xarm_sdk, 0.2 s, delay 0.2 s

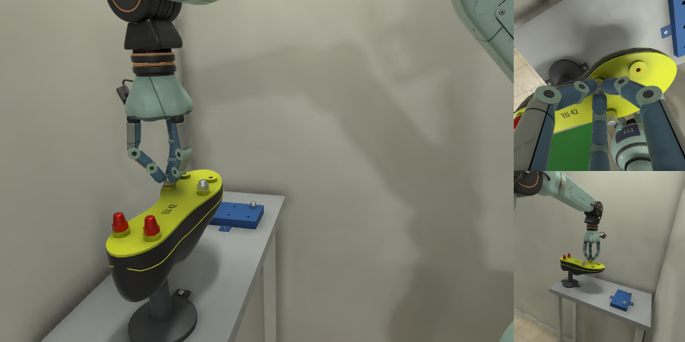R 529 -157 187, 0 0 -100, -90 -43 0, 8, tips 0 -12 147, 11 6 146, -10 6 146. Base. Camera 349 329 368, 8 -94 -34, -100 -7 -3
arm.set_servo_cartesian([529.4, -157.1, 186.7, 179.9, -0.1, -64.5])
arm.set_gripper_position(46)
arm.move_thumb(0.0, -11.9, 146.5)
arm.move_index(10.6, 5.7, 146.1)
arm.move_middle(-9.8, 6.0, 145.8)
base.move(0.0, 0.0, 0.0)

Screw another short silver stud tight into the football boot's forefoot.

arm.set_servo_cartesian([529.5, -157.2, 185.7, 180.1, -0.3, -91.9])
arm.set_gripper_position(44)
arm.move_thumb(0.0, -13.0, 146.5)
arm.move_index(11.5, 5.9, 146.1)
arm.move_middle(-11.0, 7.0, 145.6)
